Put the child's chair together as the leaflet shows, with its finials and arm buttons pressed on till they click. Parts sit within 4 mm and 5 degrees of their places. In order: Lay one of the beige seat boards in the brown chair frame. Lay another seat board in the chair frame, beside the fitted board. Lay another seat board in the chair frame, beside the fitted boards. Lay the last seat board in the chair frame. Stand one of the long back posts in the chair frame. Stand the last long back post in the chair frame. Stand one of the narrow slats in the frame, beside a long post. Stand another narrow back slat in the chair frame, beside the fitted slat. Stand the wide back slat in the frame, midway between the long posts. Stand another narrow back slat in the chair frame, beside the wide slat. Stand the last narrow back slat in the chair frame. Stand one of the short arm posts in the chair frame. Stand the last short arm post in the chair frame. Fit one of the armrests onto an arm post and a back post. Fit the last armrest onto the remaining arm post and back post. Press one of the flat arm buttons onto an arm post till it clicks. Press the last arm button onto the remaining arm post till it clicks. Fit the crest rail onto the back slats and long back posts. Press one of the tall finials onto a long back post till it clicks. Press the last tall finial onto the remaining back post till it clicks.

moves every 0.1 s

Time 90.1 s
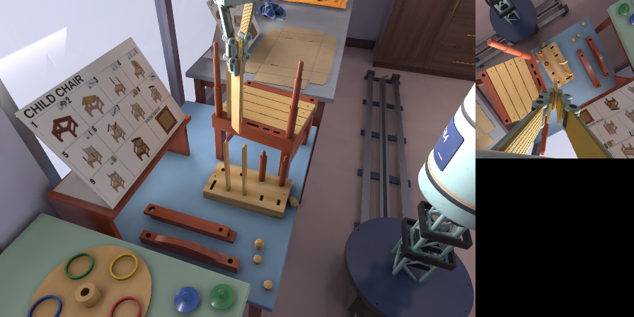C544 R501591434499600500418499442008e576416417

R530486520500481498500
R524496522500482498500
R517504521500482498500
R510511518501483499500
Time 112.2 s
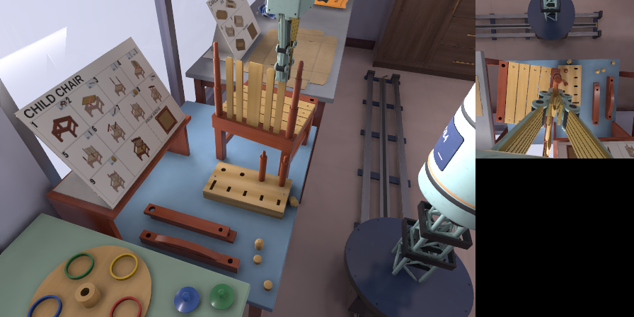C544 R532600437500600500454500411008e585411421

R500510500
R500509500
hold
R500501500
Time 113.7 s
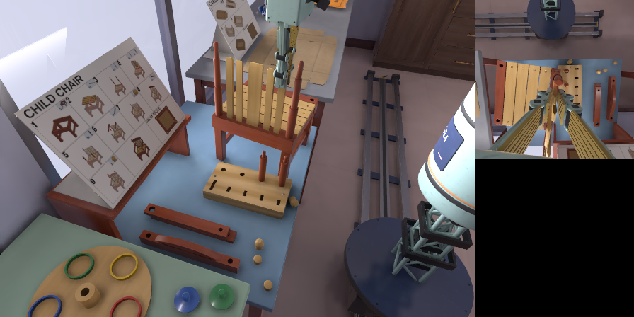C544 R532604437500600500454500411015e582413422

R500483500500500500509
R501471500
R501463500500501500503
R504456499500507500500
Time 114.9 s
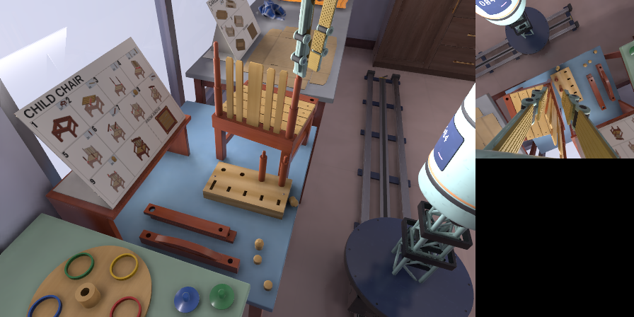C544 R542586417499600501419500441038e602400406

R496553497498509499503
R497553499499507500503
R496553500500506501500
R497554499500506501500
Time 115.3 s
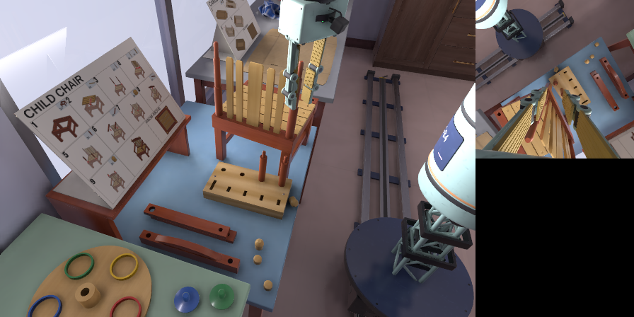C544 R540609416501600500413501451041e579413410

R498553500500505501500
R499550500500504502500
R500547500500504502500
R500537500
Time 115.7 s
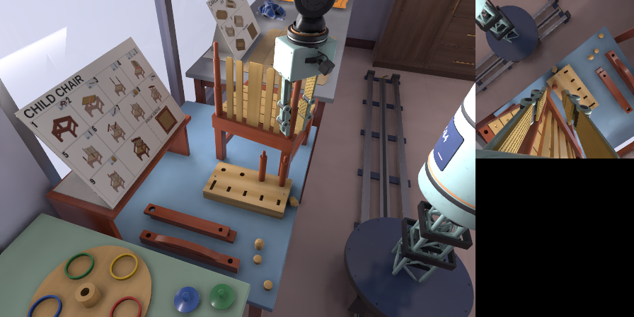C544 R540628416501600500410501457041e559430413

R500526500500502501500
R500518500
R500517500500501501500
R500516500
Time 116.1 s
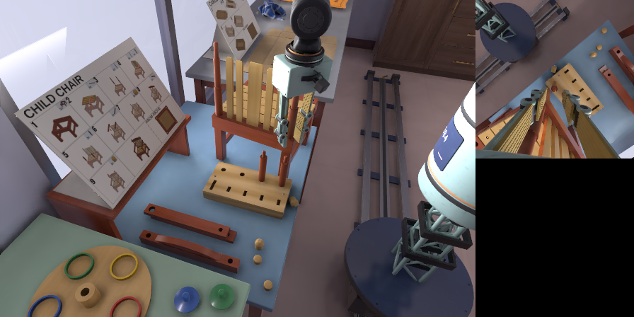C544 R539640416500600500408500460041e551438414

R500514500500501501500
R500515500
R500515500500501500500
R500514500500501500500
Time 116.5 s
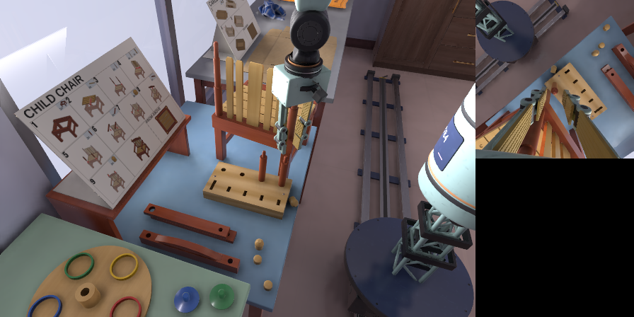C544 R540647416500600500408500461041e546444415

R500512500
R501507500
hold
hold
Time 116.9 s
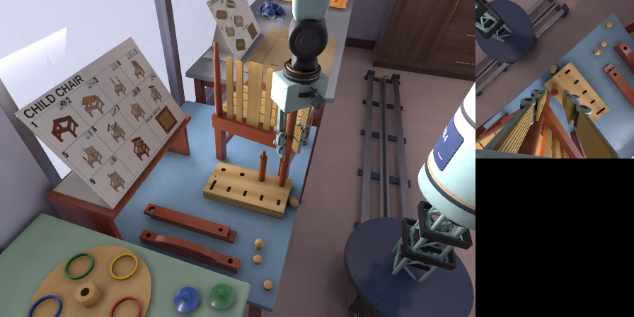C544 R540650416500600500408500462041e543448416

hold
hold
R500500499500502502500
R500501498501505504500
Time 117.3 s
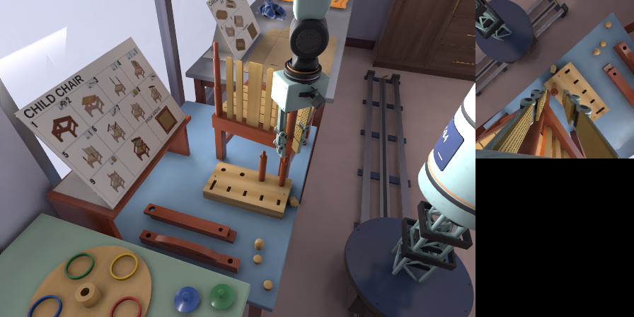C544 R540650416499600500407499463041e544448416

R500502497504508505500
R499503496506510506500
R500505496509509505500
R501507497511508504500
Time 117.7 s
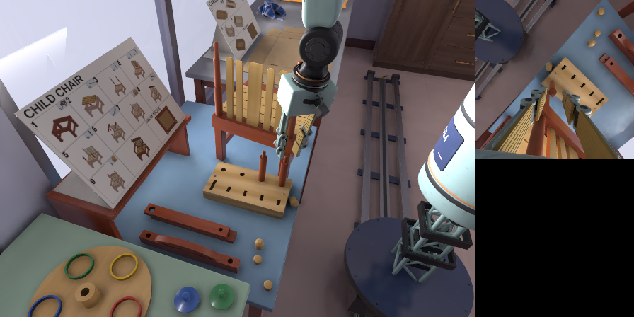C544 R539651415492599508403494475041e541450408

R501512497513506503500
R501517498515505503500
R501521499515503501497
R501524500512501500500
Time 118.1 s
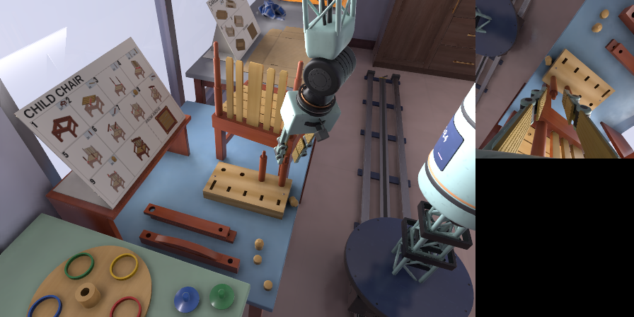C544 R540658414490596526402494481041e533460391

R500527502508501499500
R499528503
R498526504502500499500
R499524505
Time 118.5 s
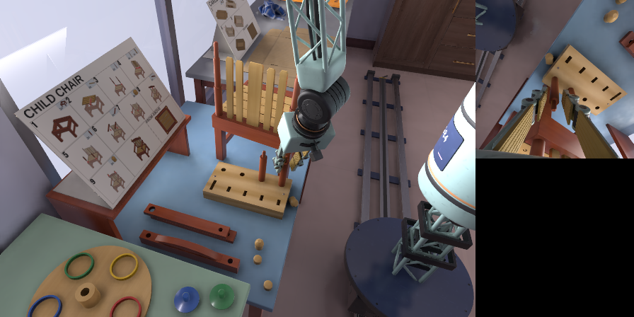C544 R539669415491594533402498482038e526474386

R499522504500499499500
R499518503
R499514502
R499512501500500500500
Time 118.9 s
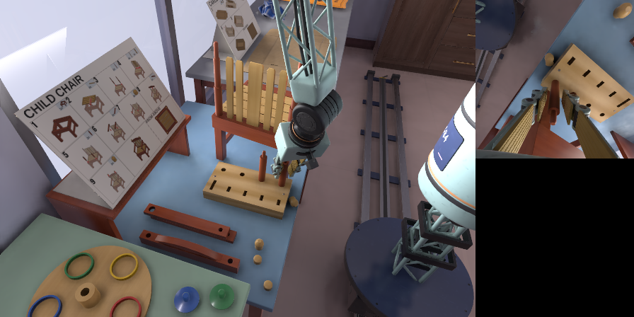C544 R539678417492594534402499481038e521483387

R499509501
hold
hold
hold
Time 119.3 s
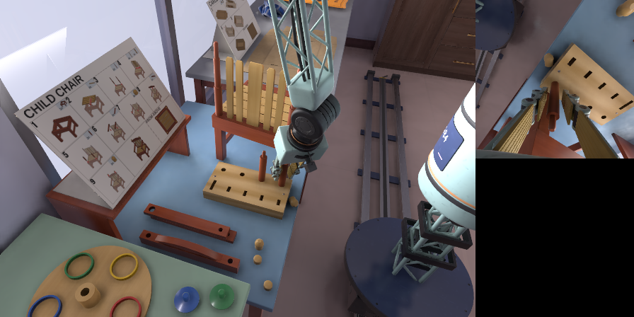C544 R539680417493594534402499481038e520485387

R500500500500500500474
hold
hold
hold
hold
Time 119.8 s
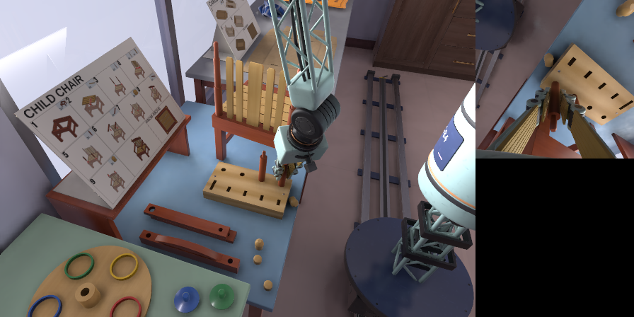C544 R539680417493594534402499481023e520485387

hold
hold
hold
R500493500
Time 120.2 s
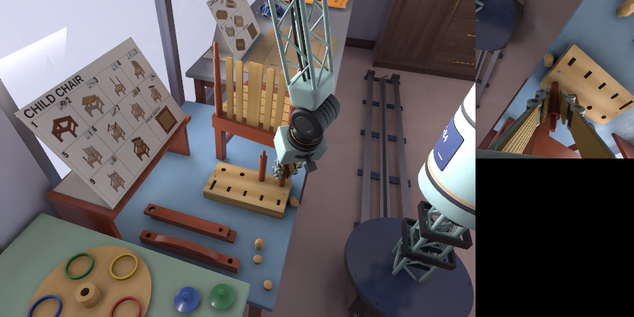C544 R539680417493594534402499481022e520485387

R500484500
R499476499499500500500
R497472497
R492465494497501503500
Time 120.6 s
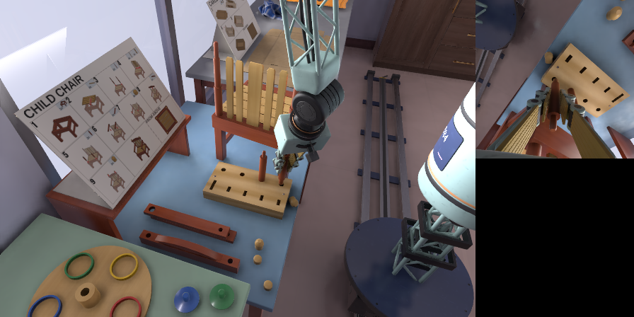C544 R538669416492594532402498481022e525475388

R489457492496501505500
R486452493495500506500
R486449495495500506500
R485447499495501507500
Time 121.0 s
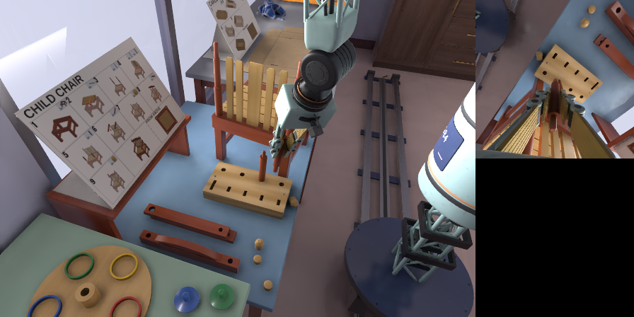C544 R532648413483595526402487482022e538453390

R486446502495502507500
R486447506495503508500
R487447509496503508500
R487448512497503508500
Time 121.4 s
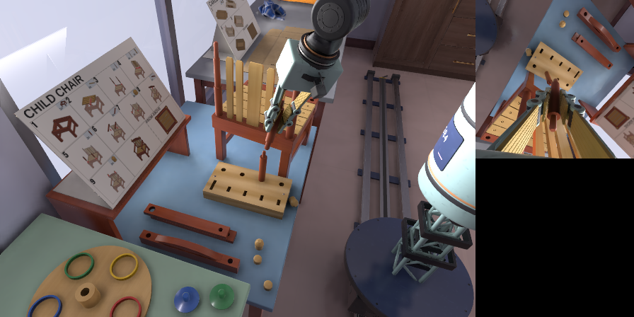C544 R526625416473594521404476487022e558430397

R486448515497503509500
R486449518497503509500
R487450520498504509500
R487451523498504509500
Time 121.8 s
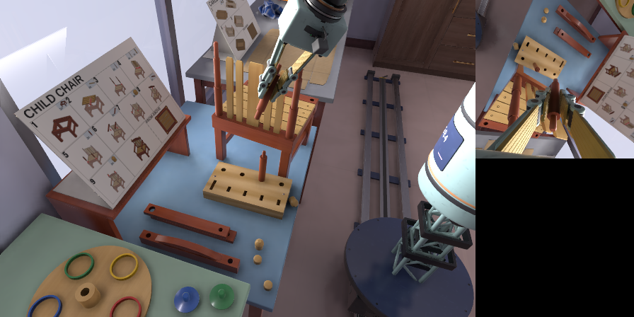C544 R521603424463591519407463494022e579413404

R487452525498504508500
R488454529498505508500
R489456532499505508500
R491459537499505507500
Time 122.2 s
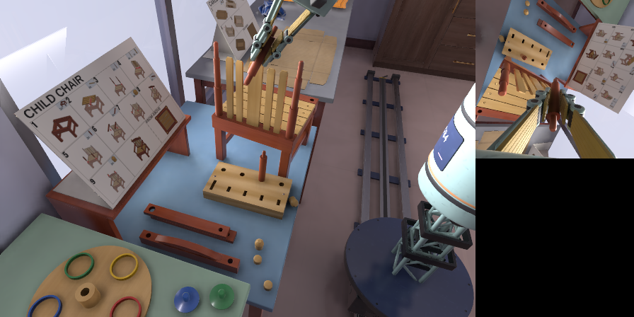C544 R516583437454587518412453501022e598402410

R492464540499506506500
R494473546499506503500
R496485550498506500500
R498502551497505496500
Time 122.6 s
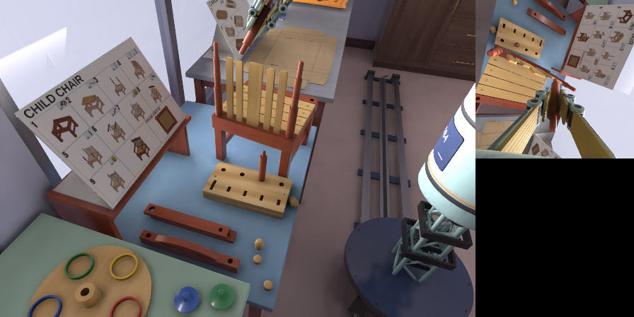C544 R514573456454587518413452510022e609398418

R502518548498504493500
R503528540499503492500
R506530533499503492500
R507528529500502492500
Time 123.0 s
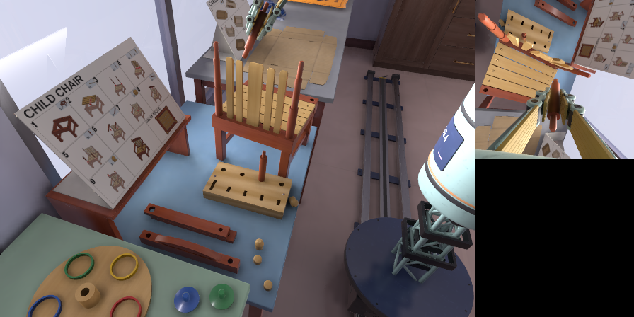C544 R514584471466593516408464515022e601404429

R506532531501502491500
R504538535501502489500
R500542536502501488500
R499542536504501487500
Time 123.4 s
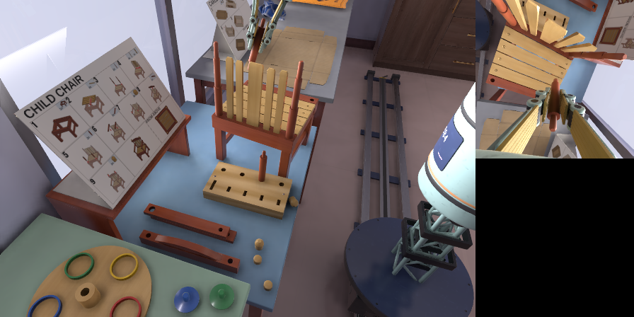C544 R516601485482597517404479516022e587415441

R497540538506501488500
R494539539507501489500
R492537538508501491500
R491533537509501492500
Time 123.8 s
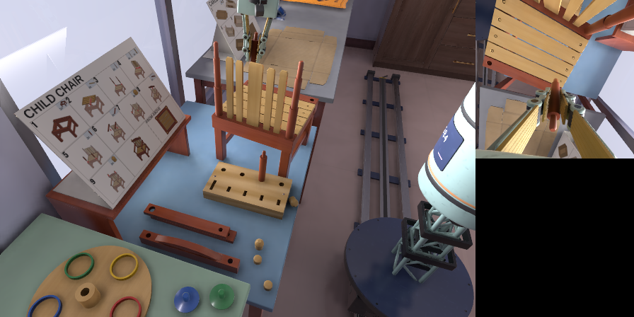C544 R514617502498597523402494517022e570432452

R491527532509500494500
R493521526508500495500
R496515519507500497500
R498510513506500498500
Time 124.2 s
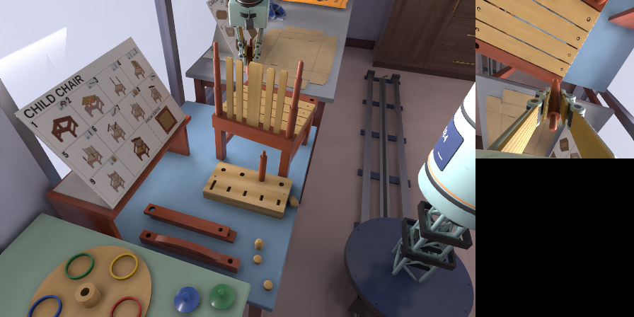C544 R512626513505595531401499517022e561444457

R500505506504499498500
R499502501
hold
hold
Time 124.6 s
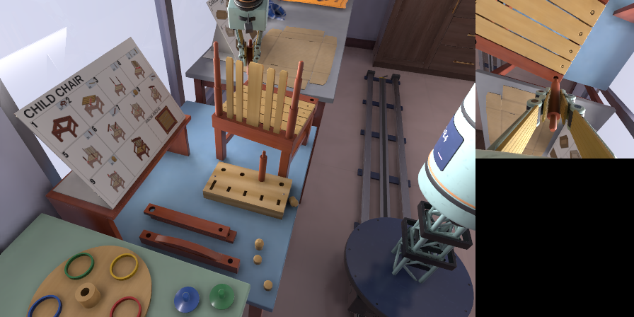C544 R512627514506594534401500516022e559446457

hold
hold
R500500499
R500500498
hold
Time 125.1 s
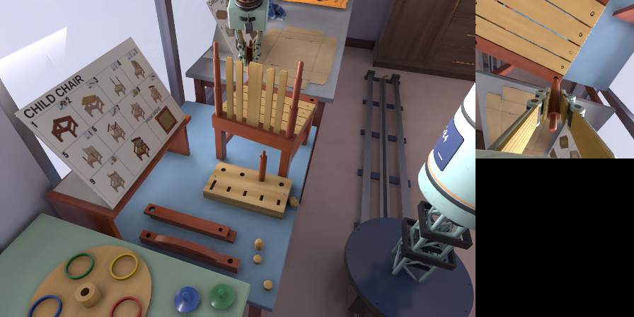C544 R512627514506594534401500516022e559446456

hold
hold
R501503500
R501507501501500501500
R501509501
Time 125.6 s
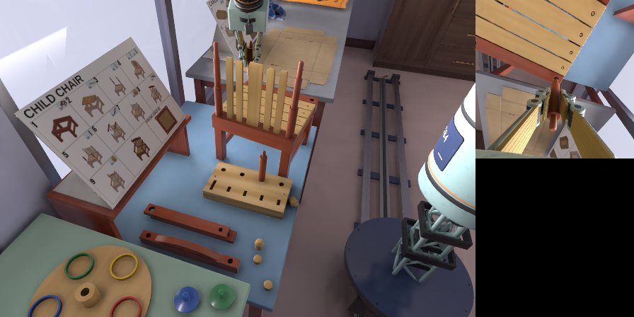C544 R512628514505594534401500516022e559446457

R500509500
R500509499
R500510500
R500510500
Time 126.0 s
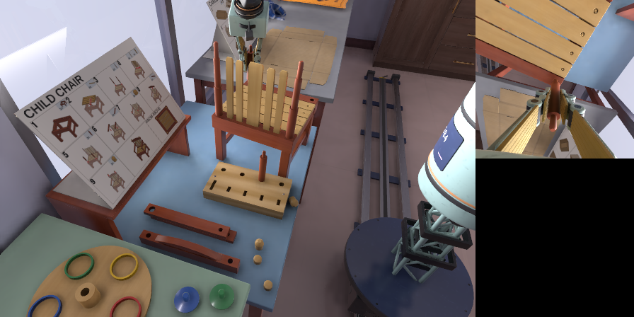C544 R512632514505594535401500516022e556449458

R500509500
R500509500
R500508500
R500505500
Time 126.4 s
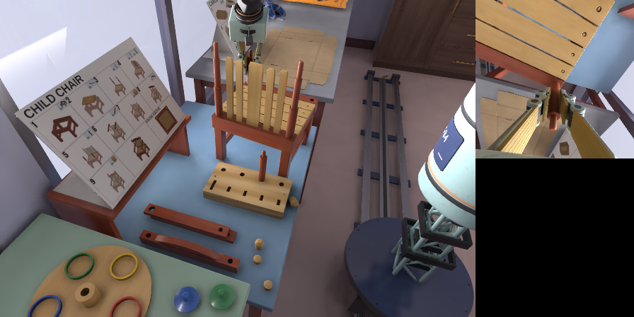C544 R512636514505594535401499516022e555452459

hold
hold
R500501500500500500511
hold
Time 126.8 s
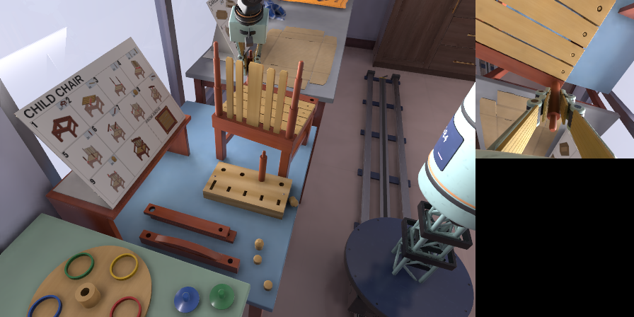C544 R512637514505594535401499516022e555452459

hold
hold
hold
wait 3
R500499500
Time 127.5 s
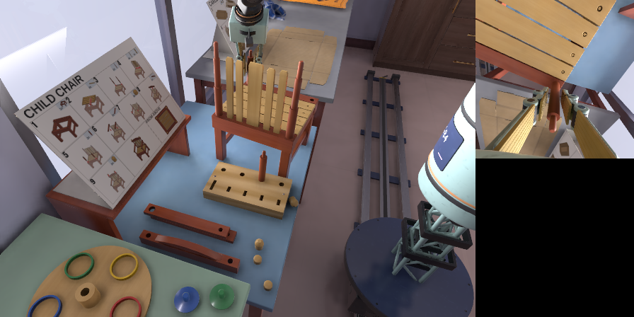C544 R512637514505594535401499516034e554452459

hold
hold
hold
R500492499
R500481497
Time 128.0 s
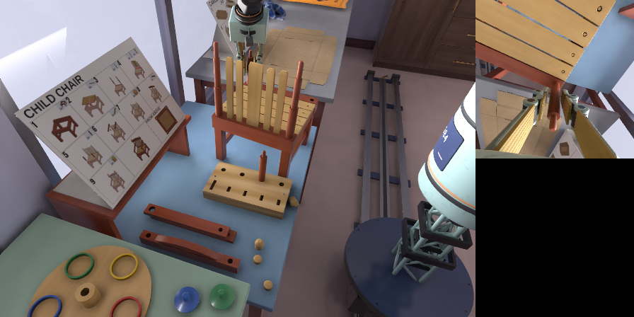C544 R512636514505594535401499516033e555451458

R499468494
R498461492499500500500
R498457485498499501500
R499457477497498503500
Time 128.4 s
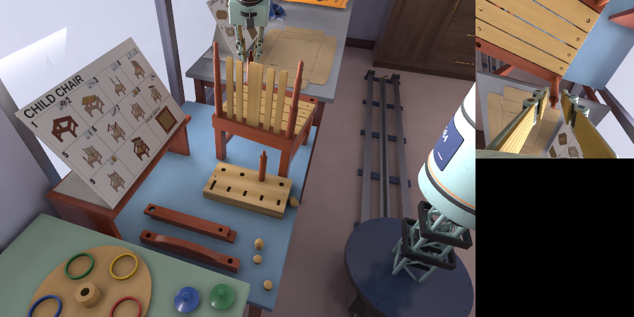C544 R511620510503594534401498515033e563439452

R501462466496497504500
R503467458494496504500
R502470453493495505500
R502471451493494506500
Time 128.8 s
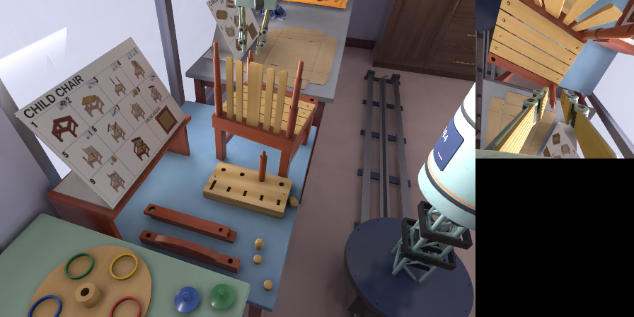C544 R512605493494596529401491509033e574424441

R501472450492493507500
R499473450492493508500
R497474451493493509500
R495475450494493509500
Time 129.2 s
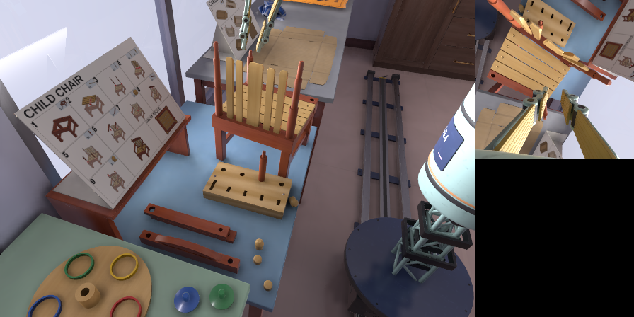C544 R511592471479596520402479500033e587412430

R495479453495493509500
R495482456496493509500
R495488465497495507500
R497495477498497504500
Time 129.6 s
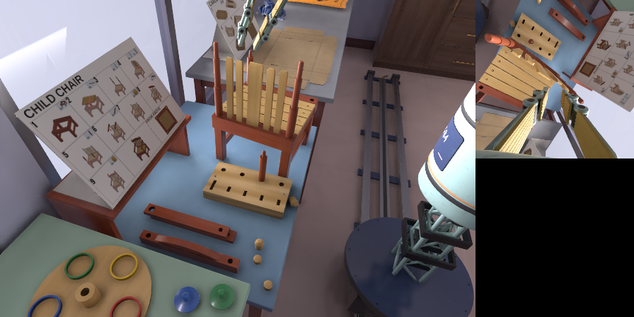C544 R509583454466593515406467492033e597405421

R498501486498498502500
R499503489499498501500
R500502489500498501500
R499501490500499501500
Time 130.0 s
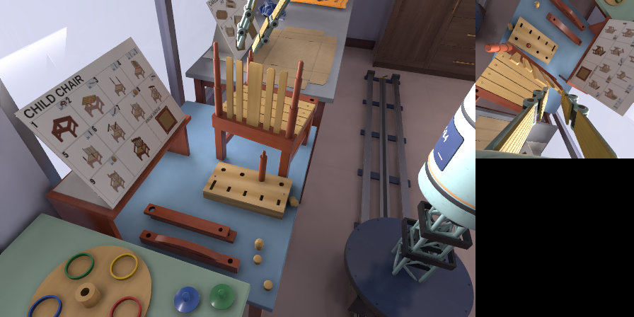C544 R509583450464592513407465490033e597404420

R499500491500499502500
R499500490
R499500489500499501500
R499500489500498502500
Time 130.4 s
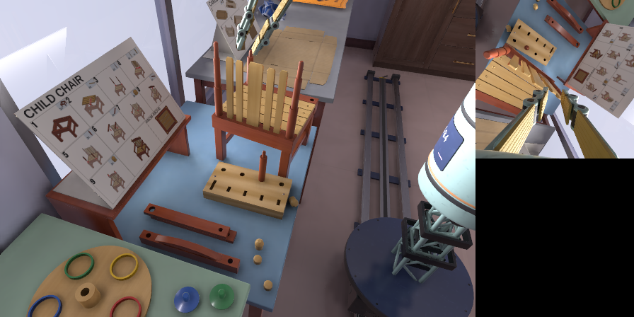C544 R508583446461591512408463489033e598403418

R499501491
R500501492501499501500
R500501492501499501500
R500500491501499501500
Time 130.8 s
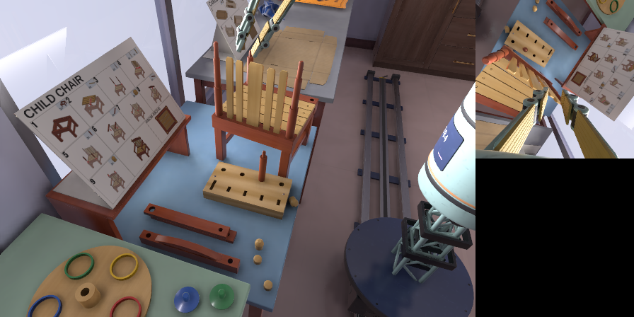C544 R508583443459591512409461486033e598403417

R499499491501499502500
R500506485502498501500
R503514479504497500500
R504519476505496500500
